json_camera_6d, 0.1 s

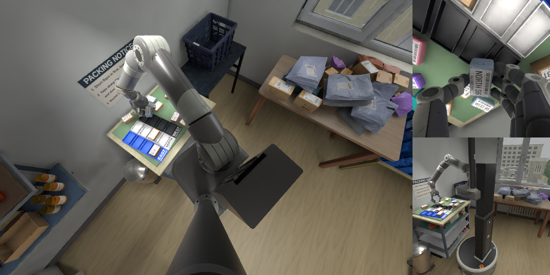R -435 -202 1026, 5 26 97, -99 11 2, 43, tips 0 -35 176, 30 32 178, 0 32 178, -30 32 178. Base. Camera 983, 0 -36 -93
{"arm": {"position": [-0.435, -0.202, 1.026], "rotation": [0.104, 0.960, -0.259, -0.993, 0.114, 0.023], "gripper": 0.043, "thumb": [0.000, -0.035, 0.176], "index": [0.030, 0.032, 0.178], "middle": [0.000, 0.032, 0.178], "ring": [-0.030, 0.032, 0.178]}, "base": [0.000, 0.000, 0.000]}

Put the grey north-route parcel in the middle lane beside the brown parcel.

{"arm": {"position": [-0.444, -0.153, 1.007], "rotation": [-0.111, 0.958, -0.263, -0.990, -0.085, 0.109], "gripper": 0.029, "thumb": [0.000, -0.031, 0.175], "index": [0.030, 0.031, 0.177], "middle": [0.000, 0.029, 0.178], "ring": [-0.030, 0.030, 0.178]}, "base": [0.000, 0.000, 0.000]}
